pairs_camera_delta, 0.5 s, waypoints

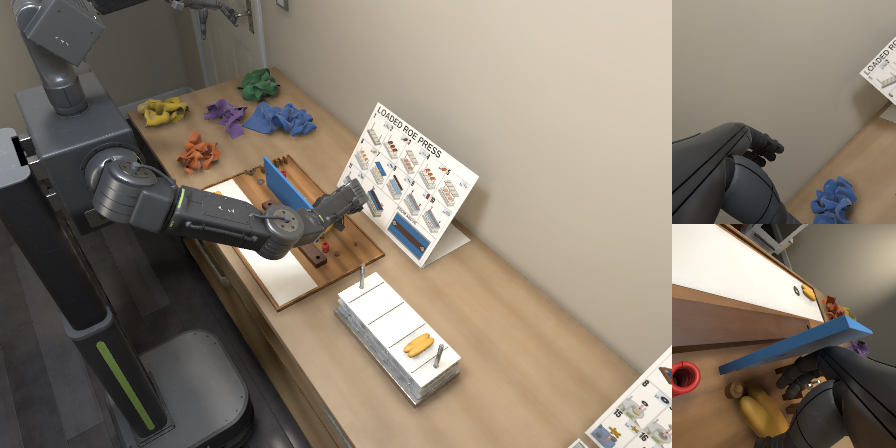R -28 -8 1468, 13 49 86, -90 -31 31, 48, tips 13 9 105, 20 70 106, 5 69 105, -8 34 55, -18 32 50. L -334 -556 1431, 17 62 76, -86 47 -19, 81, tips 13 10 103, 18 -89 104, 3 -90 105, -11 -90 102, -24 -88 86. Base. Camera 1082, 0 -70 -71

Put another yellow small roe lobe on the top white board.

R: position x=+0 y=+14 z=+13 rotation rx=-0.1 ry=+0.7 rz=+0.7 grip=-1 thumb thumb_x=+0 thumb_y=+0 thumb_z=+0 index index_x=+0 index_y=+0 index_z=+0 middle middle_x=+0 middle_y=+1 middle_z=+0 ring ring_x=+0 ring_y=+0 ring_z=+0 little little_x=+0 little_y=+0 little_z=+0 | L: position x=+0 y=+0 z=+0 | base forward=+0 left=+0 turn_left=+0.0
